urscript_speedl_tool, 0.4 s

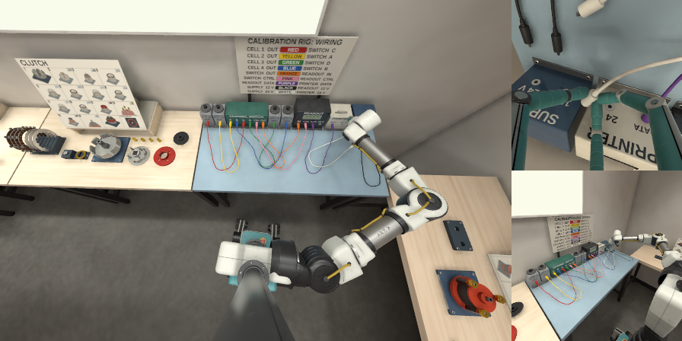R 538 846 593, 24 84 48, -92 5 38, 6, tips 0 -18 198, 2 4 197, -5 3 198. Base. Camera 917, -1 93 36, 100 1 0

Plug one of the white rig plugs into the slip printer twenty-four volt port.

speedl(in_tool([0.031, 0.046, 0.038, -0.27, -0.04, -0.59]), a=5)
rq_move(216)
set_thumb([0.000, 0.000, 0.000])
set_index([0.000, 0.000, 0.000])
set_middle([0.000, 0.000, 0.000])
set_base([0.000, 0.000, 0.000])
